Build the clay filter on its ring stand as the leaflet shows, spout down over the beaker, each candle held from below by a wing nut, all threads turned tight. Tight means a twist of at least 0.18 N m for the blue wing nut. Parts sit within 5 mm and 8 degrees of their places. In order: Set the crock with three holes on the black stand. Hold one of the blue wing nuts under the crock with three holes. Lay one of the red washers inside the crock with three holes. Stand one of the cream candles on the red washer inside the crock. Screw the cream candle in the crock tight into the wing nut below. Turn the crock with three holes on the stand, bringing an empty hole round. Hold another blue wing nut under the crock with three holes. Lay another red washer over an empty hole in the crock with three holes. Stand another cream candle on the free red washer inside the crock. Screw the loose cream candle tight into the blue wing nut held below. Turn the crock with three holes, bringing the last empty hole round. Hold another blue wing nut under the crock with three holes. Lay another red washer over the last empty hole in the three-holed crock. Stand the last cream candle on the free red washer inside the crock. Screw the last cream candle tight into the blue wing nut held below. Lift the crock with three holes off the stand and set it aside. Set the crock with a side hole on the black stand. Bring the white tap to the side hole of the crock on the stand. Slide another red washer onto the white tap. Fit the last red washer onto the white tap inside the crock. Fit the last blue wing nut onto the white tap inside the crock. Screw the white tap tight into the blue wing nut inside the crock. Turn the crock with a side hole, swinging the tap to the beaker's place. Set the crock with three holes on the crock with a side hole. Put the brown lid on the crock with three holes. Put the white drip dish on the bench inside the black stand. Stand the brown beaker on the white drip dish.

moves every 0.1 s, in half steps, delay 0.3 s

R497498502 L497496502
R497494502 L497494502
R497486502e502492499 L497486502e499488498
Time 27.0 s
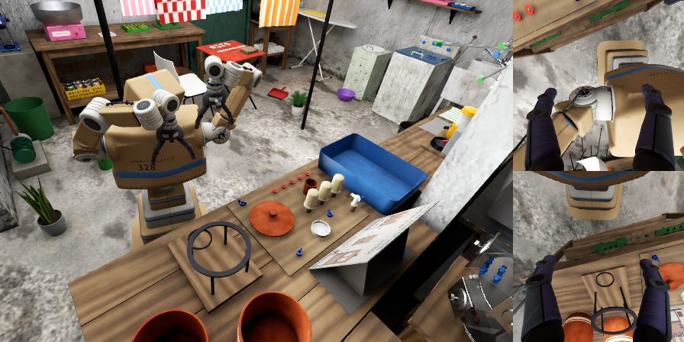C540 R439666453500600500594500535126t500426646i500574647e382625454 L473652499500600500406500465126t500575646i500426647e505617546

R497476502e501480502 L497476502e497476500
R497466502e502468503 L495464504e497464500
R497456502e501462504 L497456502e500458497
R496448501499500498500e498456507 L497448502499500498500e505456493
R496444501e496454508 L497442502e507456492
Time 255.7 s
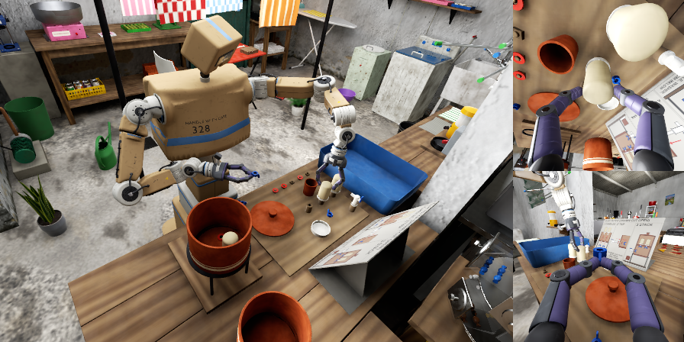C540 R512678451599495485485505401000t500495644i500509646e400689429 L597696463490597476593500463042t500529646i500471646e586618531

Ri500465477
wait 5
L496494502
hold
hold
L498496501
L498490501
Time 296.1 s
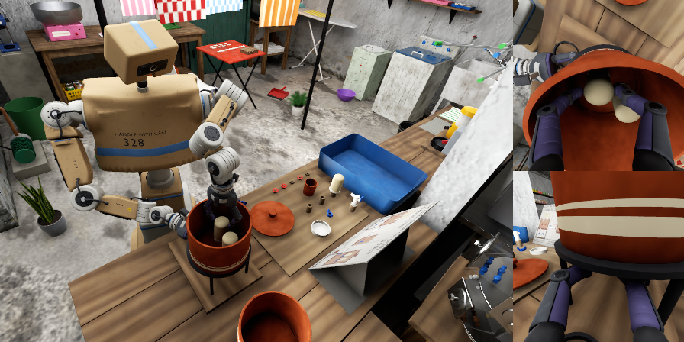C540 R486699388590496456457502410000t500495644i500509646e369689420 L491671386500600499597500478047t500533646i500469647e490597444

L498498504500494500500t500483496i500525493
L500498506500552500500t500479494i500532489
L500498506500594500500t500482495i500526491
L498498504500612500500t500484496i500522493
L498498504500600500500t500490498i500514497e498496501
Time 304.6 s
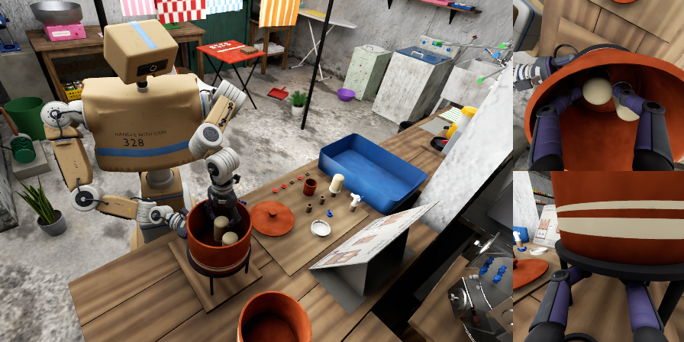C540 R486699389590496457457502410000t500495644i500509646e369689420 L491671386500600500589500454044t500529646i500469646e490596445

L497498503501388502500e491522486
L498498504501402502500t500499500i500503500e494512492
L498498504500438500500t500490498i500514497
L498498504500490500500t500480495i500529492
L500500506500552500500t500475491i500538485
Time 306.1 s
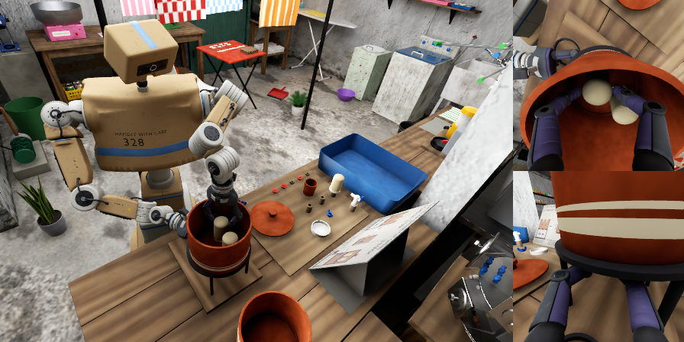C540 R486699389590496457457502410000t500495644i500509646e369689420 L491671386500600499599500488047t500530645i500467646e490597444

L498498504500492500500t500484496i500525493
L500498503500552500500t500478492i500534488
L501498504500594500500t500486495i500523493
L498498504500614500500t500493498i500513497
L498498504500600500500t500495499i500511498e500496503
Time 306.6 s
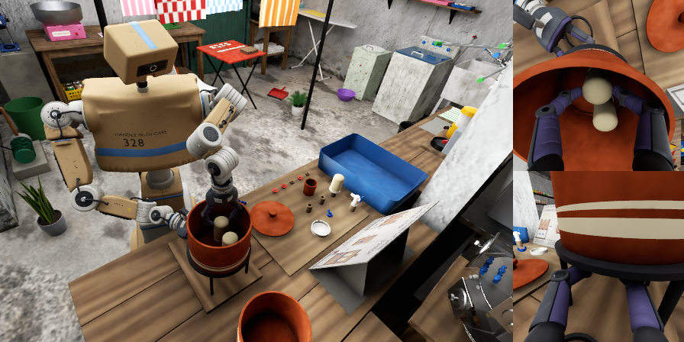C540 R486699389590496457457502410000t500495644i500509646e369689420 L491671386500600500598500520042t500527645i500469646e490598444

L500498503499560498500t500495499
L498500501499524498500i500510498
hold
Li500509498
Lt500497500i500506499
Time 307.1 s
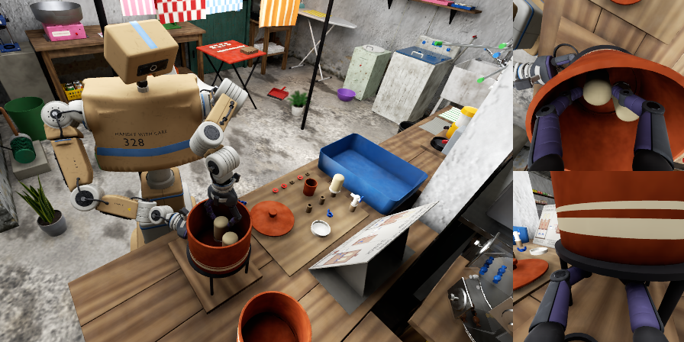C540 R486699389590496457457502410000t500495644i500509646e369689420 L491670387500600499589499455041t500528645i500470646e490595446

L497502500501502502500t500499500i500501500
L496504498501490502500t500502500i500499500
L496506498500452500500t500502500i500498500
L496506501500414500500
L498504504500396500500
L498502504500406500500e496512493
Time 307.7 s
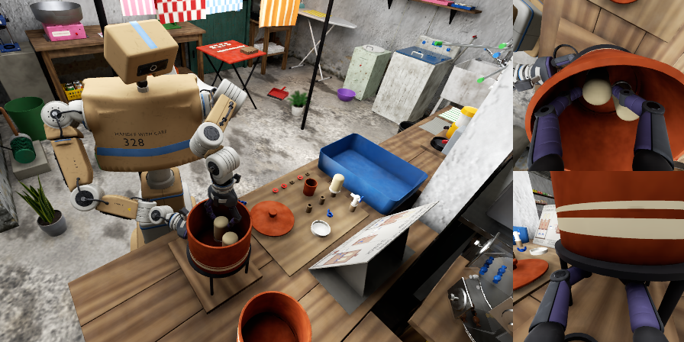C540 R486699389590496457457502410000t500495644i500509646e369689420 L491671386500600500592500460045t500529645i500468646e489597444

L498500504500446500500
L498498504500482500500
hold
hold
L497496505t500496501i500508501
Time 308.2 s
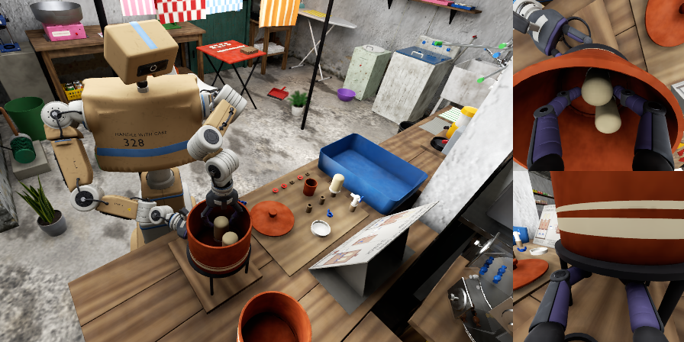C540 R486699389590496457457502410000t500495644i500509646e369689420 L491672386500600500596500528047t500530645i500467646e490599443

L498494507i500510501
L498496507500506500500t500496499i500506499
L498500507502512499500t500485495i500522493
Rt500525483i500464476 L500500506502514499500t500475490i500536484
L498498504500514500500t500472488i500541481
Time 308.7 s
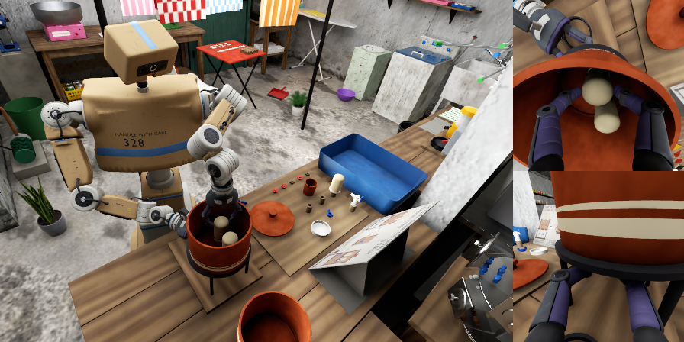C540 R486699389590496457457502410000t500495644i500509646e369689420 L491672386499600500596501527044t500529647i500469648e490599443

L498498504500516500500t500470488i500543480
L498498504500516500500i500542481
L497496505499516498500t500471489
L497496505499516498500
L498496504500518500500
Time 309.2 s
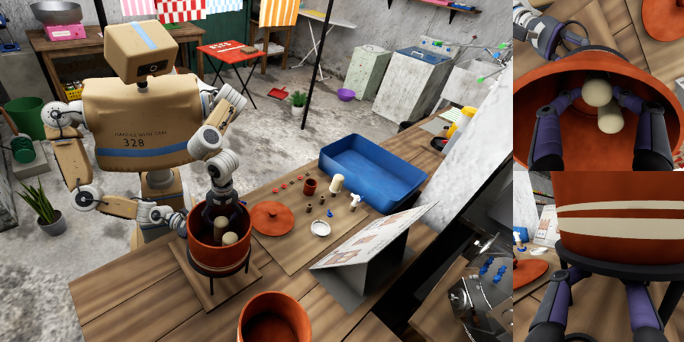C540 R486699389590496457457502410000t500495644i500509646e369689420 L491672386500600501599500515041t500527645i500470646e490598443

L498498504500518500500
L498498504500518500500
L498496504500518500500
L497496503500518500500
L497498503500518500500
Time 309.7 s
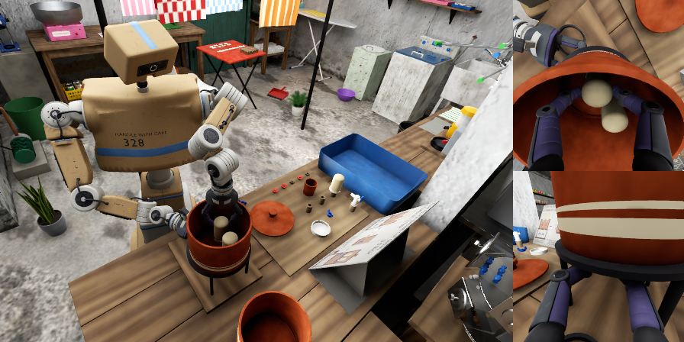C540 R486699389590496457457502410000t500495644i500509646e369689420 L491672386500600500600500501041t500527645i500470646e490597444

L497498503500518500500
L498498504500518500500
L498498504500520500500
L498498504500520500500
L497496503499520498500
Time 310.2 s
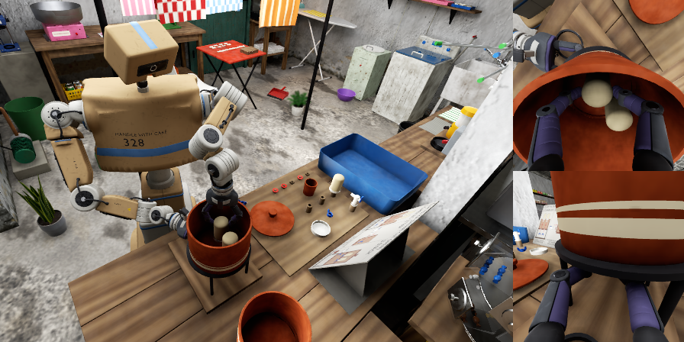C540 R486699389590496457457502410000t500495644i500509646e369689420 L491672386500600500600500490041t500527645i500470646e490597444

L496498501499518498500
L497498500500518500500
L497496500498518501500
L496496498498518501500
L494496500500518500500
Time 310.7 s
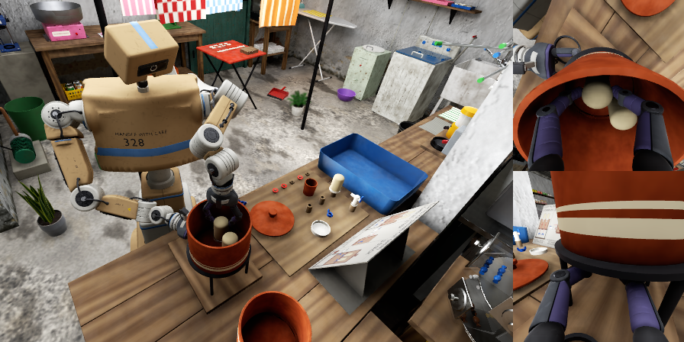C540 R486699388590496456456502410000t500495644i500509646e369689420 L491672387500600501597500475040t500526645i500470646e490596445

L494496500500518500500e494508492
L494496500499518498500
hold
hold
L493496498498504501500
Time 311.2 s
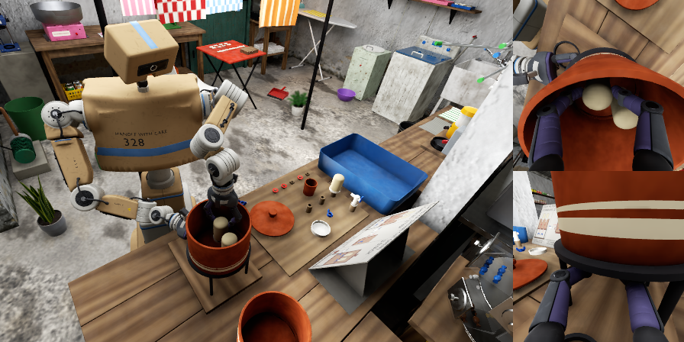C540 R486699388590496456456502410000t500495644i500509646e369689420 L491672387500600501593500464038t500526645i500471646e490596445

hold
hold
L493492495497508500500t500479492i500532488
L491488492497506500500t500493498i500512497
L491488492497474500500t500501500i500499500
